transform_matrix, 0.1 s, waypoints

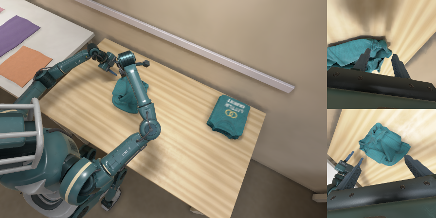R 558 -87 1064, 23 20 -95, -52 -80 -29, 110. L 664 110 888, 29 -39 -88, 94 -7 34, 53. Base. Camera 109 -500 1844, 42 20 -89, 48 -88 3
right matrix: 0.824 -0.518 0.230 0.558 -0.561 -0.804 0.199 -0.087 0.081 -0.293 -0.953 1.064; gripper: 0.110
left matrix: 0.192 0.939 0.286 0.664 0.919 -0.070 -0.387 0.110 -0.344 0.337 -0.876 0.888; gripper: 0.053
base: 0.000 0.000 0.000

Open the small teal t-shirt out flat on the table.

right matrix: 0.824 -0.518 0.230 0.557 -0.561 -0.804 0.199 -0.087 0.082 -0.293 -0.953 1.064
left matrix: 0.420 0.865 0.275 0.647 0.868 -0.295 -0.399 0.109 -0.263 0.407 -0.875 0.904; gripper: 0.061
base: 0.001 0.000 0.000
